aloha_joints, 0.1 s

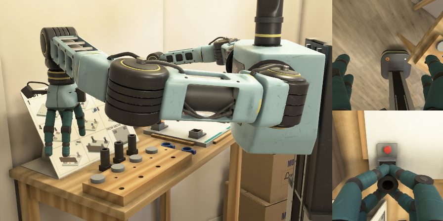R joints 81 91 -92 72 -87 81 10, 367 -635 61, -2 0 -100, -87 49 2, 0, tips 20 -3 130, 19 7 131, -19 6 130, -19 -5 131. L joints 98 31 -85 85 -84 99 -35, 513 122 208, 0 0 -100, 0 -100 0, 112, tips 19 66 131, 19 -66 131, -19 -66 131, -19 66 131. Torso joints 735. Base. Camera 238 944 512, 6 -96 -27, -100 -6 0
[1.703, 0.542, -1.482, 1.491, -1.469, 1.735, -0.608, 1.00, 0.019, 0.066, 0.131, 0.019, -0.066, 0.131, -0.019, -0.066, 0.131, -0.019, 0.066, 0.131, 1.413, 1.584, -1.603, 1.259, -1.513, 1.406, 0.177, 0.00, 0.020, -0.003, 0.130, 0.019, 0.007, 0.131, -0.019, 0.006, 0.130, -0.019, -0.005, 0.131, 0.735, 0.000, 0.000, 0.000]

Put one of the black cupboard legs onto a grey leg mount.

[1.703, 0.542, -1.482, 1.492, -1.469, 1.735, -0.608, 1.00, 0.019, 0.066, 0.131, 0.019, -0.066, 0.131, -0.019, -0.066, 0.131, -0.019, 0.066, 0.131, 1.410, 1.587, -1.605, 1.263, -1.513, 1.401, 0.179, 0.11, 0.019, -0.021, 0.131, 0.019, 0.019, 0.131, -0.019, 0.019, 0.130, -0.019, -0.019, 0.131, 0.735, 0.000, 0.000, 0.000]
